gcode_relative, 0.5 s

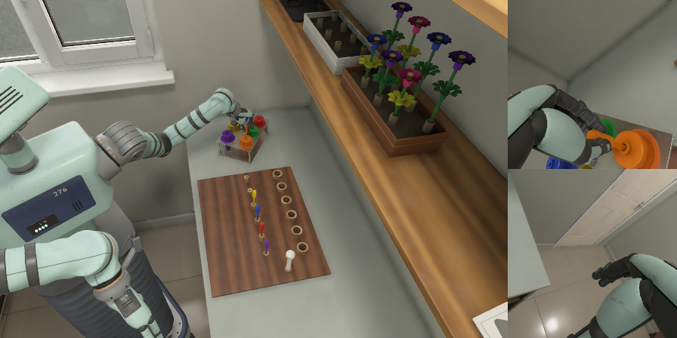R 481 38 363, 0 0 -100, 100 0 0, 81, tips 13 -10 103, 18 89 104, 3 90 105. L -26 729 163, -4 1 -100, -9 -100 -1, 6, tips 13 -30 104, 18 -48 105, 4 -49 105. Base. Camera 800 37 1096, -50 45 -74, 66 75 1

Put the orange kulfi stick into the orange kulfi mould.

T2 G91 G1 X0.5 Y-0.1 Z-23.3 A0.0 B0.0 C0.0 S0.0
